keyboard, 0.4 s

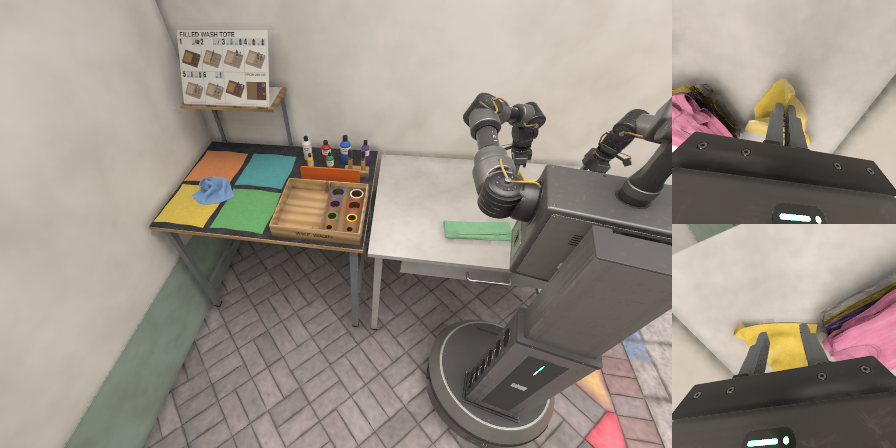R 977 944 1051, -13 99 8, -23 5 -97, 43. L 733 951 1122, 17 99 2, 25 -6 97, 4. Base. Camera 1855, -4 74 67, 100 6 0

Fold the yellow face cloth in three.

R> a39 f3 s35 e11 L> d1 f17 w32 e16 x2
